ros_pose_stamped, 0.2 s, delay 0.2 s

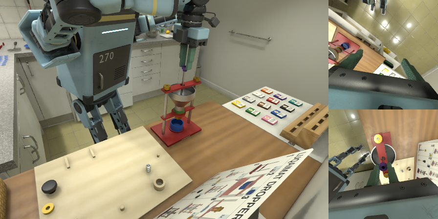R 531 -104 300, 0 0 -100, 91 -41 0, 22. L 389 190 350, 0 0 -100, 0 100 0, 110. Base. Camera 730 -638 488, -37 74 -56, 87 49 6
right_pose: {position: {x: 0.5308, y: -0.1036, z: 0.3004}, orientation: {x: -0.840, y: -0.542, z: 0.000, w: 0.001}}
right_gripper: {position: 0.0225}
left_pose: {position: {x: 0.3894, y: 0.1899, z: 0.3497}, orientation: {x: -0.001, y: 1.000, z: 0.000, w: 0.001}}
left_gripper: {position: 0.1100}
base: {forward: 0.0000, left: 0.0000, turn_left: 0.000}

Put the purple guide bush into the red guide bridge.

right_pose: {position: {x: 0.5306, y: -0.1033, z: 0.2900}, orientation: {x: -0.840, y: -0.543, z: -0.001, w: 0.002}}
right_gripper: {position: 0.0165}
left_pose: {position: {x: 0.3893, y: 0.1902, z: 0.3494}, orientation: {x: -0.001, y: 1.000, z: 0.000, w: 0.000}}
